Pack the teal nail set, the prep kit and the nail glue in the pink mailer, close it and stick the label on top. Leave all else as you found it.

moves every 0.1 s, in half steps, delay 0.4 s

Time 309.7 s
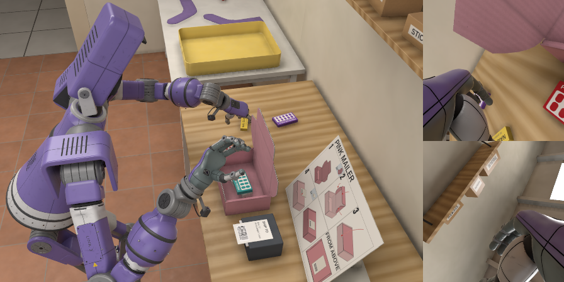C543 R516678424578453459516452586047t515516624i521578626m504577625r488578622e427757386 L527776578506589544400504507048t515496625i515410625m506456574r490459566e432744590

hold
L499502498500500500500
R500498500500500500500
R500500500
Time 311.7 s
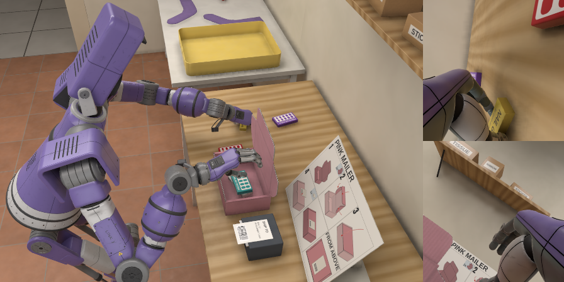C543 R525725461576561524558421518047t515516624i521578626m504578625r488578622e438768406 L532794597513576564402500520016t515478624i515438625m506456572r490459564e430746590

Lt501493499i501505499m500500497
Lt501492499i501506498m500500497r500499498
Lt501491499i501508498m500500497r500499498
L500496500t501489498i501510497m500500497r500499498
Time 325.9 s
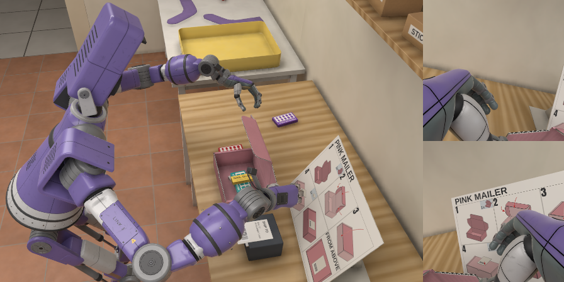C543 R550743459505564577600500493046t515516624i521577625m504577625r487578622e460730386 L533743561529564429407500462044t515482624i521424625m504423625r488423622e425734600

hold
R493514517499500498500t500502500i500499500m500498500r500498500 L500512482501500497500t500499500i500501500m500502500r500502500
R488526535498500496500t500505500i500495500m500495500r500495500 L502526463t500495500i500505500m500505500r500505500
R488532542500500496500t500505500m500495500r500495500 L503532456501500497500r500505500
R490528538t500505500i500495500m500495500r500495500 L502528459500500496500t500496500i500504500m500505500r500506500
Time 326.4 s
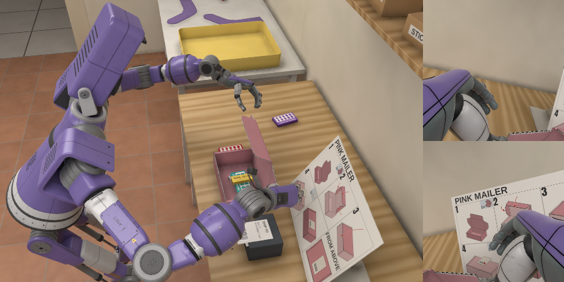C543 R550743459505564577600500493046t515516624i521577625m504577625r487578622e460730386 L534743562529564429407500462044t515482624i521424625m504423625r488423622e426734600

R492526533499500498500t500504500i500495500m500495500r500495500 L503524465t500496500i500504500m500505500r500506500
R496518522t500504500i500495500m500495500r500495500 L503518474t500496500i500504500m500505500r500506500
R496512515t500504500i500495500m500495500r500494500 L501512484t500496500i500504500m500505500r500506500
Rt500504500i500495500m500495500r500494500 Lt500496500i500504500m500505500r500506500
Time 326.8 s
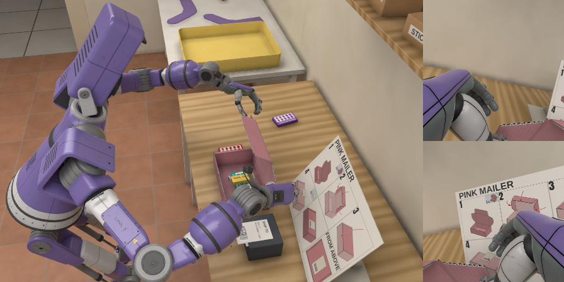C543 R548749466507564576600498493037t515521624i521573625m504573625r487573622e460734388 L534749554530564429407502462035t515478624i521428625m504428625r488428622e426739597

Rt500504500i500495500m500495500r500494500 L500500500t500496500i500504500m500505500r500506500
Rt500505500i500495500m500495500r500494500 Lt500495500i500504500m500505500r500506500
Rt499505500i500495500m500495500r500494500 Lt500495500i500504500m500505500r500506500
Rt499505500i500495500m500494500r500494500 Lt500495500i500505500m500505500r500506500
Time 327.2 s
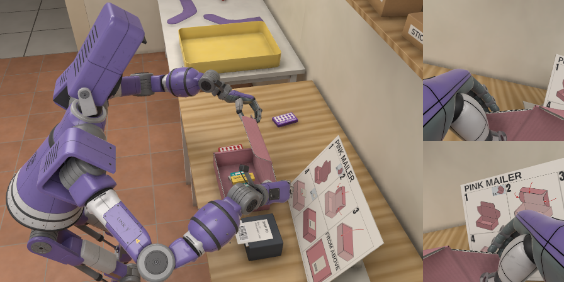C543 R547752471507564576600497493026t515525624i521567625m504566625r487566622e460736390 L534752549531563429407503462025t515474624i521433625m504434625r488436622e427741596

Rt500505500i500495500m500494500r500494500 Lt500495500i500505500m500505500r500506499
Rt500505500i500495500m500494500r500494500 Lt499495500i500505500m500505500r500505499
Rt500505500i500495500m500494500r500499499 Lt499499500i500505500m500505500r500501499
Rt500505500i500494500 Li500505500m500505500
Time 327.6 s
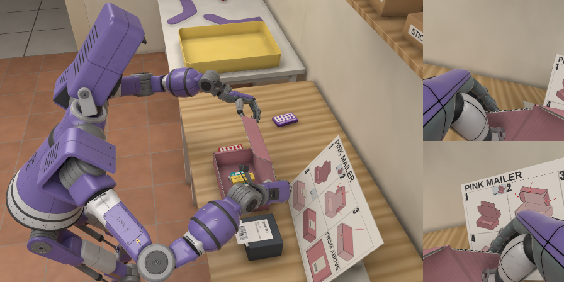C543 R547752471507564576600497493014t515531625i521560625m504560626r487558622e460736390 L534752549531564429407503462014t515468624i521438625m504441625r488443622e427741596

R500500500t501507498i500497499m500498499r500498499 Li500505500
Rt502519492i499491495m501495496 Lt501492498i500503499m500501499
Rt503524489i499490494m501493495r501497499 Lt502479493i500508496m500504497r500502499
Ri499489495m501492496r501496498 Lt504469486i499514492m501508495r500504498
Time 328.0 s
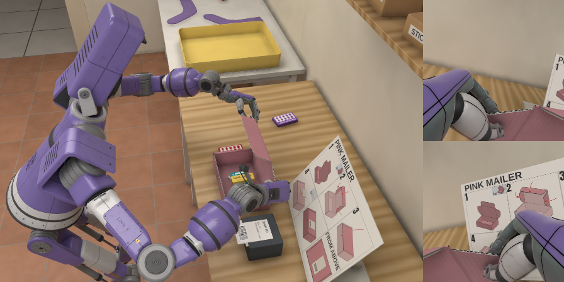C543 R547752470507564576600497493003t515536625i521554626m504553626r487555622e460736390 L534752549531563429407503462005t515466625i521445626m504447626r488446622e427741596

Rt503525488i500487494m500491495r501495498 Lt504469485i499515492m501510494r501505498
Rt503527487i500485493m500490495r501496498 Li499516492m501511494
Rt503528486i499484492m500490494
R499498498502504499500t502527487i495486493m501491495 L498500501500498500500t503472487
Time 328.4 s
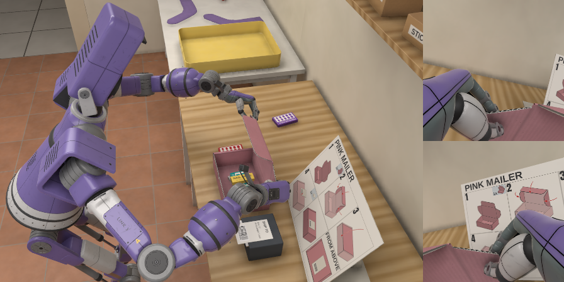C543 R547752471507564576600497493000t515539624i520552624m505553625r487554621e460736390 L534752549531563429407503462000t515462624i521449624m504448625r488446621e427741596

R489500496502514499500t501520491i496490495m501493496r500499499 L491502500501486502500t502475489i500514494m499509496r500503499
R478500496503528501500t502516493i500491496m500494497 L480502496501472502500t502477490i499512494
R471500501503534501500t501518493 L473502491500466500500t501479491i498511495m499508496
R471500505502538499500t502519492m500493496 L471502488500464500500t501480492i498510496
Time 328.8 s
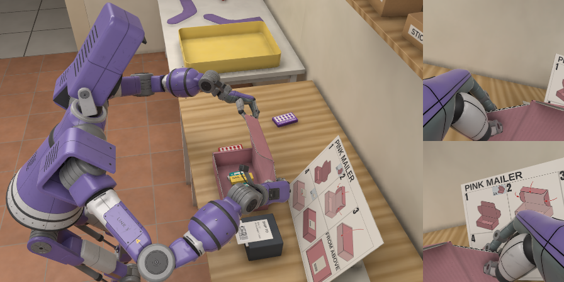C543 R547752471508564576600497493000t516540623i521552624m504552625r488553621e460736390 L534752549531563429407503462000t516461624i520449624m506448625r488447621e426741596

R471502510503538501500 L476504483498462501500t501481492e494534479
R472502516503538501500t503518493e499536530 L478504478498462501500t501481493i499509496m500508496
R473502522501538502500t503517493 L479504472498462501500t501482493
R475502526503538501500 L484504468498462501500
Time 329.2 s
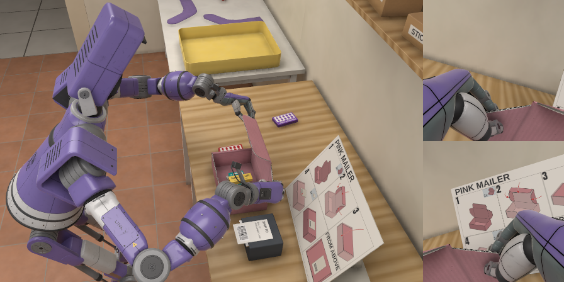C543 R543752470524563574596497472000t515539624i521551624m503553625r488555621e455742390 L530752548545564437417503444000t515461624i520449624m505448625r488446622e422746594

R478502531503536501500t503516494m501493497r500498499 L487506464498462501500m501507496
R479502533503536501500 L489506461497462499500t501483493i500511495
R481504534502536499500r500501501 L491508460496464497500
R478506536502536495500t501515494m500495498r500501501e515530575 L491510460498466496500e532528435
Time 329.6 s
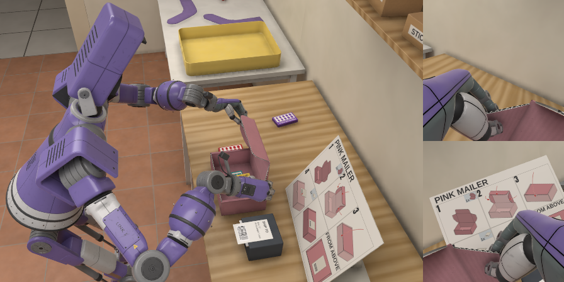C543 R538752472544563564583497445000t515540623i521552624m504553625r488554621e456750398 L526752545561563453437503423000t515461624i521448625m504448625r488448621e424754587

R477510534503532492500 L487512462498468492500i498510496m500505498r500499500e522524442
R477514530504526489500r500499500 L487516464501474488500
R476518523504516485500 L484520468502484486500t498484494
R475522517503506483500i500490496m500497498 L481524476501492484500
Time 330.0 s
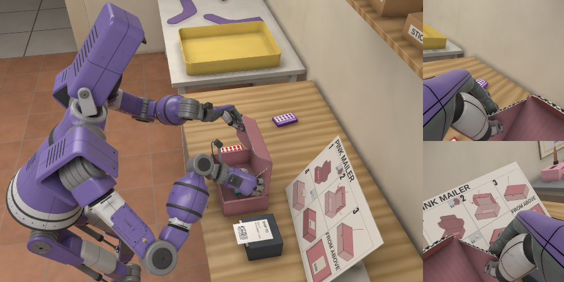C543 R534752477562561550564497423000t516539624i521553625m504551624r488554621e459758413 L524752540574561471462503408000t517461624i522447625m505450624r488450620e431761573

R477524512503500483500 L479528481502498481500
R479526508503498483500 L481530485503502483500
R479530506502496481500 L482534487503504483500
R480530505502496481500t498515494m501497499r500499500e473510478 L483536488503506483500
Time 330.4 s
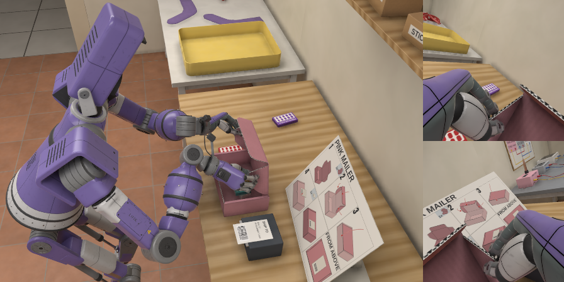C543 R529754480576552539548494413000t517539624i521554625m504551624r488553621e456763420 L521754535584552486480506402000t517461624i521446625m504449625r488449620e429766566

R484532504502494481500e475506477 L485538492503506483500t497485494
R486532503500494482500e475506477 L488538495503506483500
R486532498498490483500 L489536496505508484500t496485494i499514494
R489528496496488484500 L489534501507512487500e472494530
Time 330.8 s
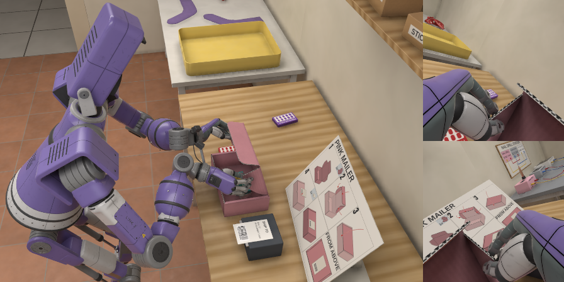C543 R524758480584538539546489412000t517539624i522555625m504551624r488553621e450766416 L516758534591539489483511402000t517460624i521445625m504449625r488449620e421769567

R495524494496486487500 L491530504509514491500e478486536
R498518492496486491500i498487495r500499500 L496524506508514494500
R498514496494490496500 L500518504505510497500
R501508502496494500500 Lt495484494i500514494
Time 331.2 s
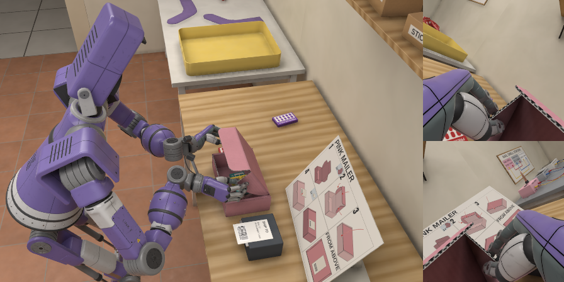C543 R521763478587525542547482414000t517539624i522555625m504551625r488552621e444767410 L512762534596526486482518403000t517460624i520446625m504449625r488449620e414770572

R502506504t498509497i500491497m500499500
Rt498511496i500490496m500498499
Rt498513495i500488496 L503500501500500500500t494483493i498512495m500503498
Ri499489495 L502500499
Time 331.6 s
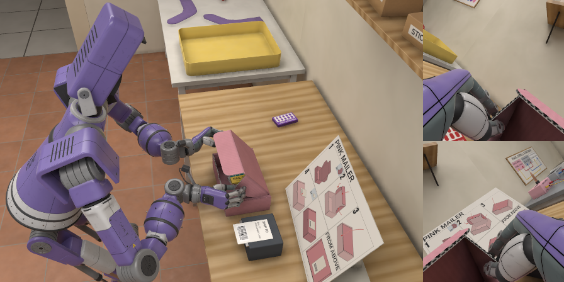C543 R520765477585520548552477418000t516539624i520554625m504551625r488551621e443765405 L511765535596521481476523406000t517461624i520446625m504449625r488449620e411768576

Li498513494
hold
Ri500491497 L500502500t496486495i499512495m500503499
Rt498511495i500492497 Lt498494498i500505498m500501499
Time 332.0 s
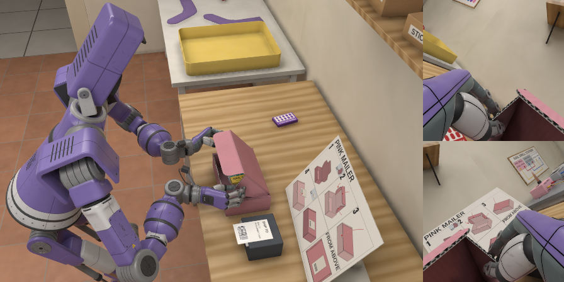C543 R520765477585520548552477418000t516539624i521554625m504551625r488551621e443765405 L511765535596520482477523405000t516462624i521446625m504450624r488449620e411768575

Rt497509497i500493498m500499500 Lt500501500i500499500m500499500
Rt497508497 Lt500501500i500499500r500499500
Rt497507498i500494498m500499500 Lt500501500i500498500m500498500r500497500
Rt497507498m500500499 Lt500502500i500498500m500498500r500497500
Rt497506498 Lt499504500i500496500m500495500r500494500
Ri499495498 Lt499510500i500489500m500487501r500490501
Rm500499500r500501500 Lt499514500i500485500m500483501r500485501
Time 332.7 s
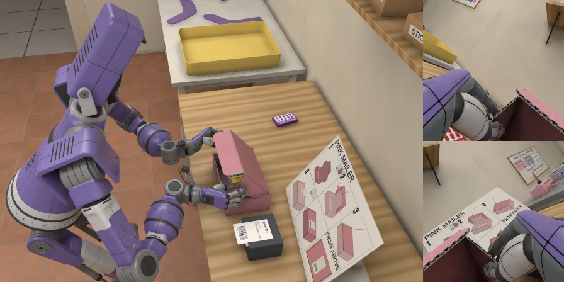C543 R520765477585520548552477418000t516538624i521554625m504551625r488551621e443765405 L511765535596521481476523406002t517464624i521444625m504448624r488448620e411768576

Rt497505498 Lt499517500i500483500m500481501r500482501
Lt500518500i500484500m500481500r500481501
Ri500494498 Lt500518500i500483500m500482500r500485501
Lt500518500i500483500m500482500r500483500
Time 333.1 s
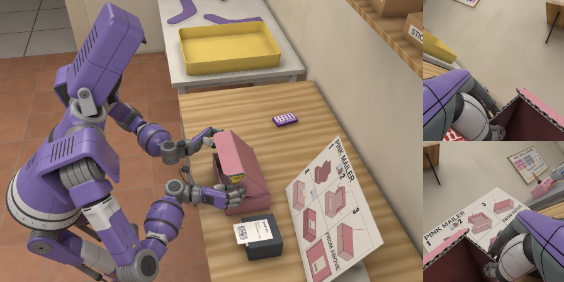C543 R520765477585521548552477418000t516538624i521555625m504552624r488551621e443765405 L511765535596521481476523406024t516473625i521433625m504435625r488436621e411768576

Lt500518500i500483500m500483500r500483499
Lt500516498i500488500m500484499r500482499
Lt500508499m500490500r499488500
Li500496499
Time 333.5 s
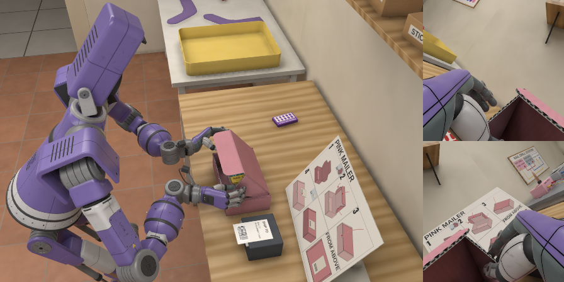C543 R520765477585521548552477418000t515538624i521554625m504551625r488552621e443765405 L511765535596521481476523406069t515496625i521411625m504411626r488414622e411768576

Lr500498500
hold
L479504502499502503500i500499500
L453510504500504504500
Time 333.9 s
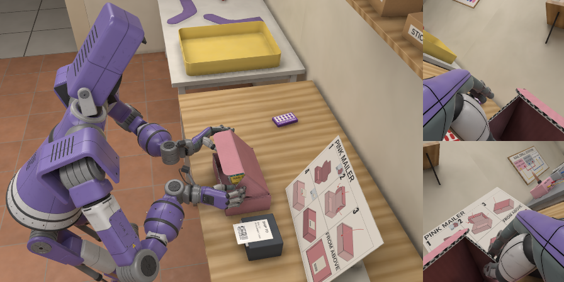C543 R520765477585521548552477418000t515537624i521554625m504551625r488552621e443765405 L511765535596521481476523406096t515510624i521398625m503396626r487396622e411768576

R501504502i499495498m500498499 L446506522504510509500
L453498544507518514500e457442584
L471484564510528524500e466400611
L488470573513536531500e471360622
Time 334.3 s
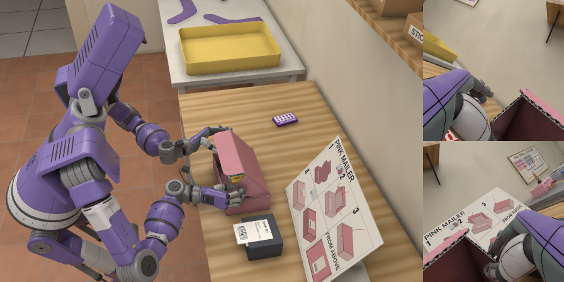C543 R520765477585521548552477418000t515537624i521554625m504551624r488552621e443765405 L506766535595522479474523406096t515510624i521396625m504396626r488395622e407767578

L506446557515542535500
L525426532516542537500
L536422500515540535500
L541422475515540535500
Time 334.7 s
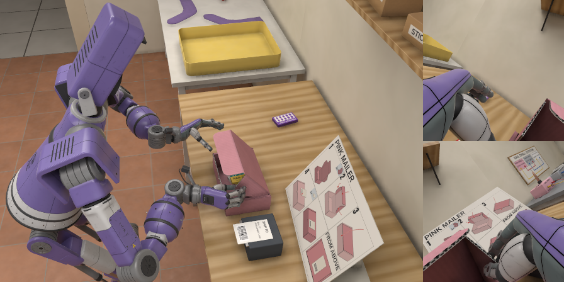C543 R520765477585521548552477418000t515537624i521554625m504551624r488552621e443765405 L499763547584540464453523415096t515510624i521396625m504396626r488395622e399747600

L543438447515540535500
L545452424515542535500
L544472409516544537500e627492459
L540488402516546537500
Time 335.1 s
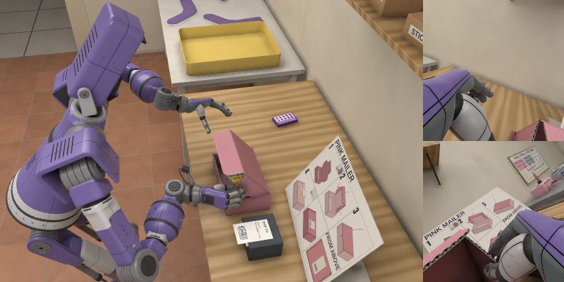C543 R520765477585521548552477418000t515537624i521554625m504551624r488552621e443765405 L505748548556564448424516437096t515510624i521396625m504396626r488395622e405725610

L538504402516544537500
L537522403516542537500
L531534415514536529500
L525540434512528523500
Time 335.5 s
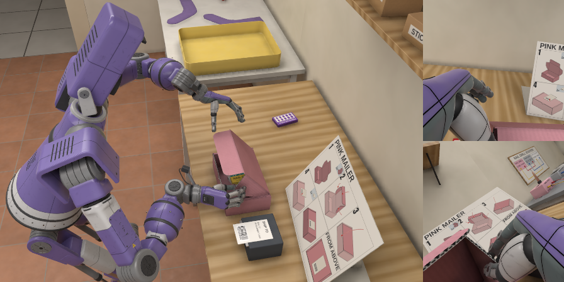C543 R520765477585521548552477418000t515537624i521554625m504551624r488552621e443764405 L513742529519581444406498466096t515510624i521396625m504396626r488395622e431723601

L517546458508518516500
L508546480503508505500
L501550493501502502500
L501550497500500500500e494518501
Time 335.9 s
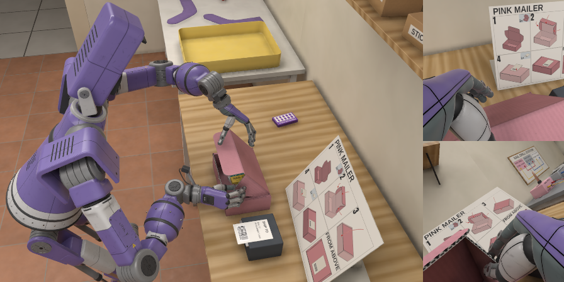C543 R520766477585521548552477418000t515537624i521554625m504551624r488552621e443764405 L518749511483587453403477492096t515510624i521396625m504396626r488395622e452723584

Rt499504499i500496499r500501500 L502534499
Rm500499499 L501516502
Rt500505498 Lt499497501m500501500
Rt500507498 Lt498496501
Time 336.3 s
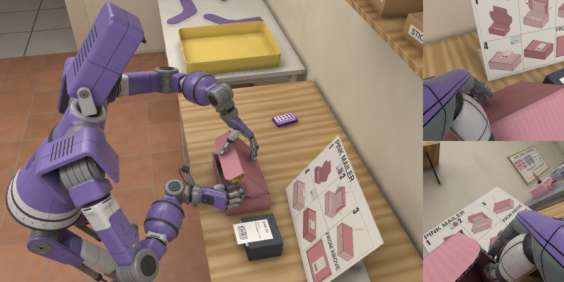C543 R520766477585521548552477418000t515537624i521554625m504551624r488552621e443765405 L519759508478586455404473495096t516512623i521396625m504396626r488395621e453726581

Lr499502501
Rt500503499i500498499 Lm500501500
Rt500499500i500501500m500501500 Lt498496501
Rr500501500
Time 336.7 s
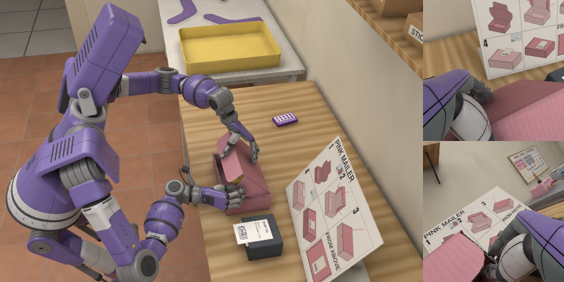C543 R520766477585521548552477418000t514536624i521554625m504550624r488553621e443765405 L520760508479587455403474495096t516513623i521396625m504395625r488394621e453727582

Rt500498500i500502500m500502500r500502500 Lt498495501
Rt500497500i500502500m500503500r500503500 Lm500502500r498503501
Rt500496500i500504500m500504500r500505500
Rt500491500i500511500m500513501r500510500
Rt501487500i500515500m500515501r500515501
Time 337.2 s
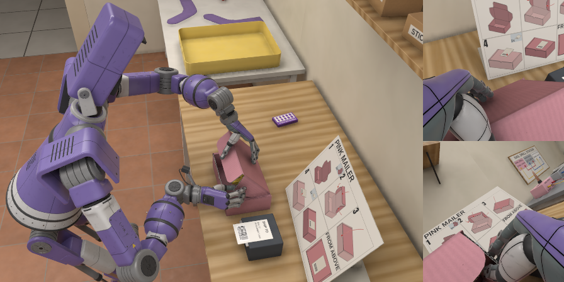C543 R520766477585521549553477418004t514535624i521555625m504551624r488554621e443765405 L520760508479587455403475495096t516511623i521396625m504395625r488394621e453727582

Rt501485500i500517500m500519501r500518501 Lt498495501
Rt500491500m500513501 Lr499504501
Rm500508501r500507500
hold
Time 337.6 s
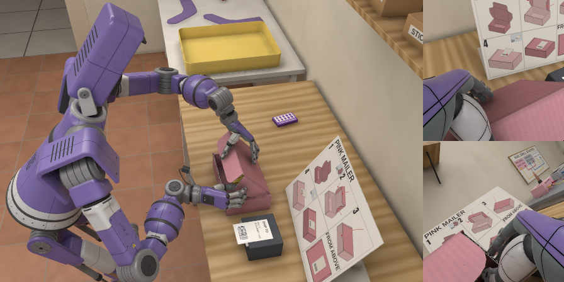C543 R520766477585521549553477418024t515526624i521566625m504564624r488565621e443765405 L520760508480587455403475495096t515511623i521396625m504395625r488394621e453727582

Rt500499500m500501500 Lt498495500
hold
R482500496 Lm499502501
R460502487
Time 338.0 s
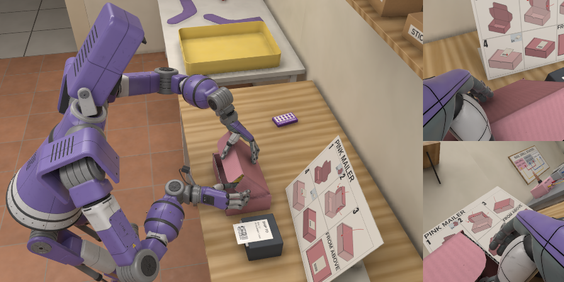C543 R520766477585521549553477418046t515517624i521577625m504577625r488578622e443765405 L520760508480587455403475495096t515510623i521396625m504396625r488395621e453727582

R456500475494498501500 Lt499497501r498504501
R469498460482496500500
R488494445470492499500e495452431
R503490429460490500500e499428418
